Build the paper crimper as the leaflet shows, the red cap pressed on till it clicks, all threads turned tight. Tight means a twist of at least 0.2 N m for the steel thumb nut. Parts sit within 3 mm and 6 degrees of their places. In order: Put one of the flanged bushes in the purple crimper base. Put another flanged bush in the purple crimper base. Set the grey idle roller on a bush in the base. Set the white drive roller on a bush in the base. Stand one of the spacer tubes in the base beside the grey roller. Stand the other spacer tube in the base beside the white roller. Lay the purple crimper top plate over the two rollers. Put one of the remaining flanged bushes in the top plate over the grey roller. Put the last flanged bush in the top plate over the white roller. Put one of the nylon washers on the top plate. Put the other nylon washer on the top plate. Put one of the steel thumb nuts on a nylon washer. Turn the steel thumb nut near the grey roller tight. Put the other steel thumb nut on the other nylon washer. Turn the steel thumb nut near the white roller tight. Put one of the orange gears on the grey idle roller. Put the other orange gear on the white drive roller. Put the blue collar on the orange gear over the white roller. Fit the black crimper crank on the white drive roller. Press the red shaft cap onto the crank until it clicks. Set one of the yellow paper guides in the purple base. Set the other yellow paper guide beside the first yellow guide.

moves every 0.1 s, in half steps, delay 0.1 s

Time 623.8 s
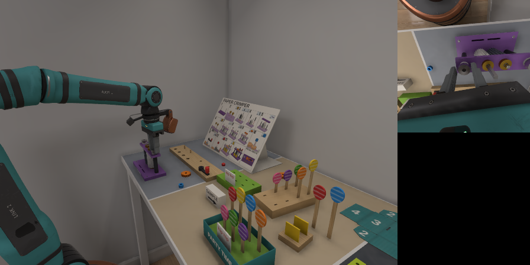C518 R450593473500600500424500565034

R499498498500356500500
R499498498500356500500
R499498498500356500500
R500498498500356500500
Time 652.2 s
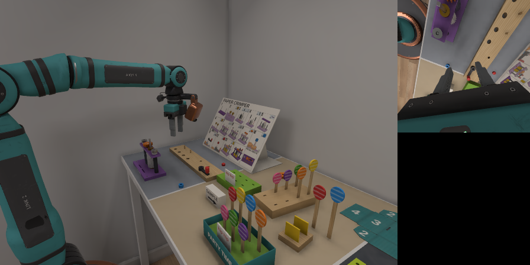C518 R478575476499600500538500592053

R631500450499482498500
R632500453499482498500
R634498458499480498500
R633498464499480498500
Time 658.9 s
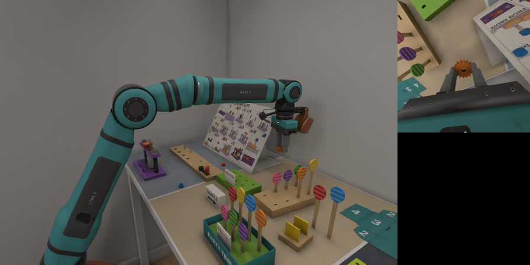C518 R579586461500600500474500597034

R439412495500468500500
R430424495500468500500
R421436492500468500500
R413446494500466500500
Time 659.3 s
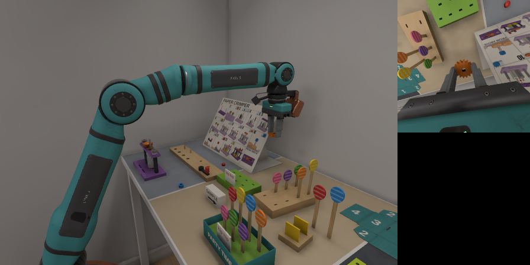C518 R569572460500600500457500590034

R404456494500464500500
R394468492500462500500
R386480493500458500500
R381488493500456500500
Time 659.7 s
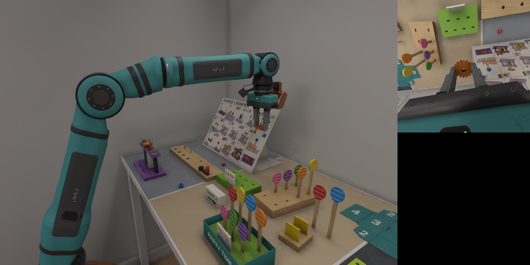C518 R556566459500600500441500581034

R379492494500454500500
R378496498500454500500
R378496502501454501500
R379498506501454502500
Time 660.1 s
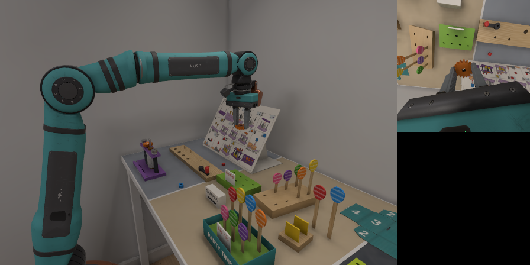C518 R534565458501600500421501561034

R379498510501454502500
R379498514500452500500
R380496516500452500500
R380496520500454500500
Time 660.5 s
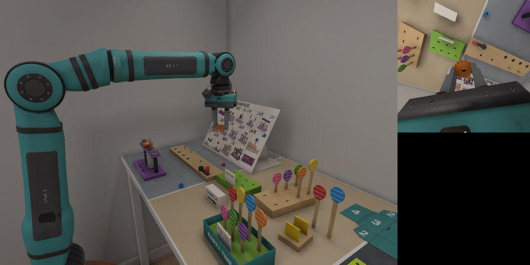C518 R515565460500600500407500537034

R379496525501454502500
R379498528501454502500
R379498535500454502500
R376498539500454500500
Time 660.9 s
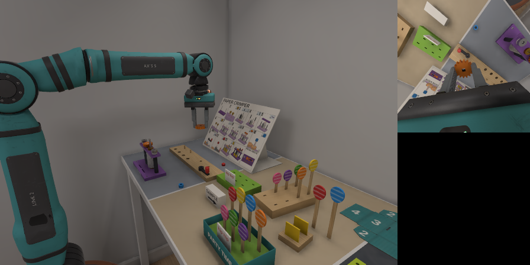C518 R495565464500600500401500511034

R375496544500454500500
R373496548500454500500
R371496551500454502500
R371500553502456502500
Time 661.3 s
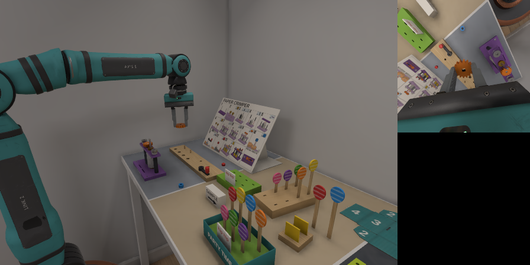C518 R475565472501600499401501485034

R372502555502458502500
R377512553501462502500
R388522548501466503500
R408538538502474501500
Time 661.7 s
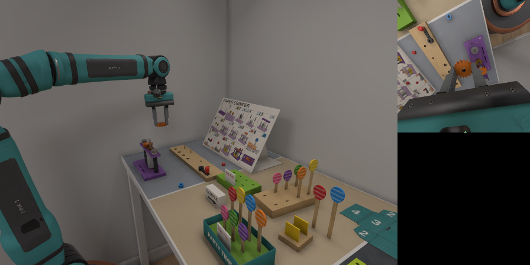C518 R454566481500600500408500462034

R433550527502480501500
R461548517
R480540508
R492524502
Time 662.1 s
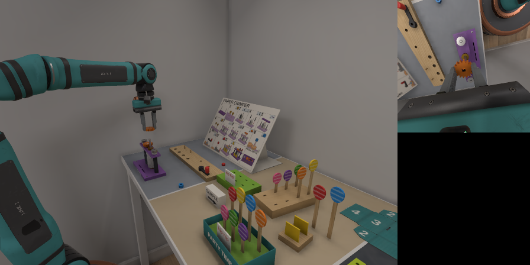C518 R444573485500600500412500452034

R496512498500500500500
R498504499
hold
hold
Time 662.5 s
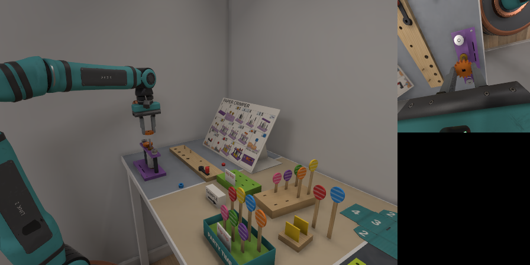C518 R443577485500600500412500452034

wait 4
R500500496
hold
hold
hold
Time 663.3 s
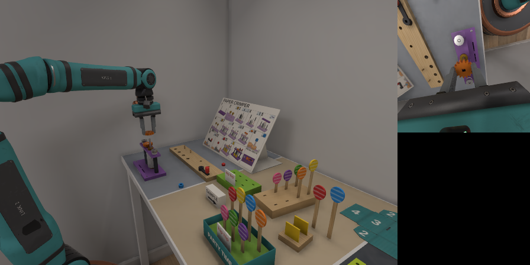C518 R443577485500600500412500452034

hold
R500510500500498500500
R497520501500494500500
R497530501
R498532499
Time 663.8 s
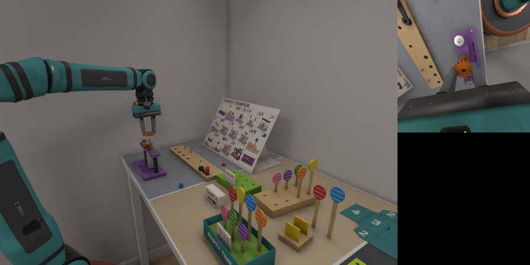C518 R443579485500600500413500450034

R498534499500500500500
R499536497500502500500
R498544499500504500500
R499548497500506500500
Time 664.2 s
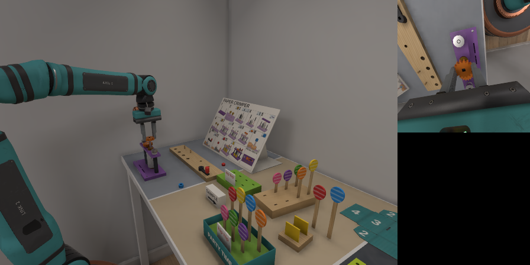C518 R443585485500600500413500450034

R498546499
R500536500500504500500
R498520499
hold
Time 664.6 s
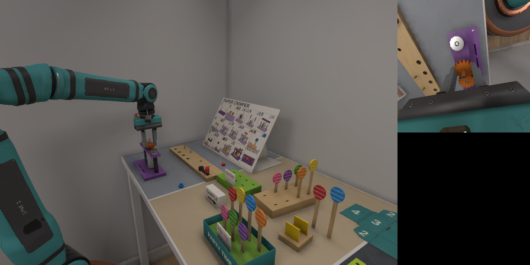C518 R443593485500600499412500453034

R499500497
hold
hold
R499498497500500500510
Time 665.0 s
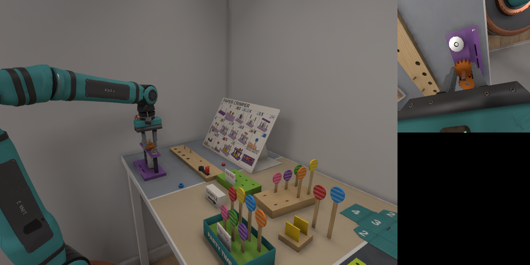C518 R443593485500600500412500453034

R498498499500500500508
hold
hold
hold
R499498497
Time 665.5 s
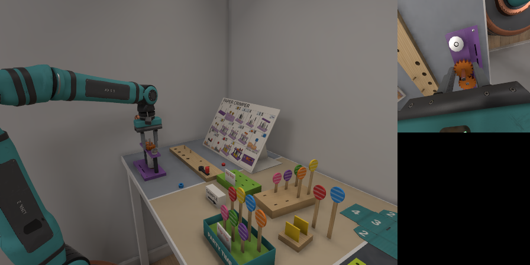C518 R443593485500600500412500453042

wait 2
R500484500
R500470500
R498446499
R499432497
R504430493500502500500
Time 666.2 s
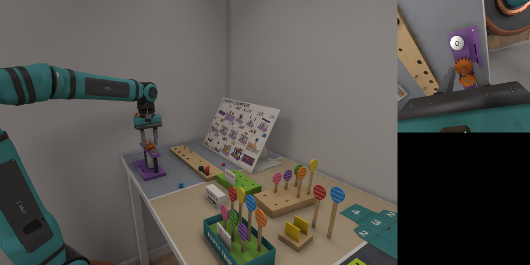C518 R443588485500600500412500453042

R509440487500504500500
R524454472500506500500
R539466455500510500489
R559476434500518500500
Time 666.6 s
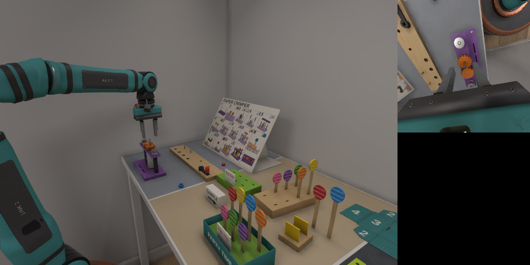C518 R446579483500600500411499455041

R574484418501524498500
R579492411501528498500
R578496413500528500500
R570502422498526499500
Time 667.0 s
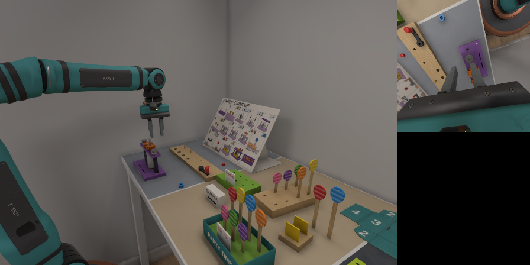C518 R456576472500600500406500465031

R560508431498524499500
R553516440499522498500
R547522446499520498500
R541530452498520498500
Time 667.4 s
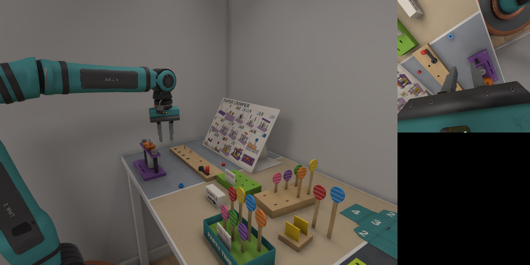C518 R467578461499600500402499479031

R537538456500518500500
R533546461500518500500
R529552465500518500500
R525560471500518498500
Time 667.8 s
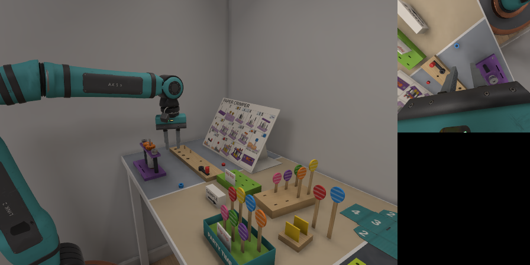C518 R473584453499600500401499489031

R522570474498516498500
R517578479500514498500
R513584482500512500500
R508586488500508500500
